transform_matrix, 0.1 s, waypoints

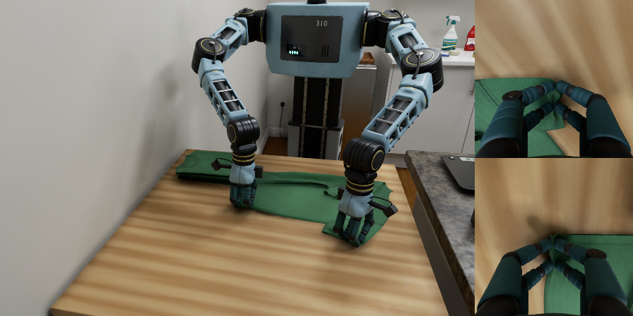R 531 -69 863, 0 0 -100, -99 -12 0, 1, tips 19 -9 128, 19 7 127, -19 9 128, -19 -7 128. L 576 235 863, 0 0 -100, 92 -40 0, 0, tips 19 10 128, 19 -6 127, -19 -8 127, -19 8 128. Base. Camera 1353 268 1425, -83 -36 -43, -39 92 -2
right matrix: 0.123 -0.992 0.001 0.531 -0.992 -0.123 -0.005 -0.069 0.005 0.000 -1.000 0.863; gripper: 0.001; thumb: 0.019 -0.009 0.128; index: 0.019 0.007 0.127; middle: -0.019 0.009 0.128; ring: -0.019 -0.007 0.128
left matrix: 0.398 0.917 0.003 0.576 0.917 -0.398 0.003 0.235 0.004 0.002 -1.000 0.863; gripper: 0.000; thumb: 0.019 0.010 0.128; index: 0.019 -0.006 0.127; middle: -0.019 -0.008 0.127; ring: -0.019 0.008 0.128
base: 0.000 0.000 0.000

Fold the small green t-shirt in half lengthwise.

right matrix: 0.124 -0.992 0.009 0.526 -0.992 -0.124 -0.004 -0.070 0.005 -0.009 -1.000 0.862; gripper: 0.000; thumb: 0.019 -0.005 0.127; index: 0.019 0.000 0.125; middle: -0.019 -0.001 0.125; ring: -0.019 0.002 0.125
left matrix: 0.398 0.917 0.010 0.572 0.917 -0.398 -0.002 0.236 0.002 0.010 -1.000 0.860; thumb: 0.019 0.005 0.126; index: 0.019 0.000 0.125; middle: -0.019 -0.001 0.124; ring: -0.019 0.000 0.124
base: 0.000 0.000 -0.001
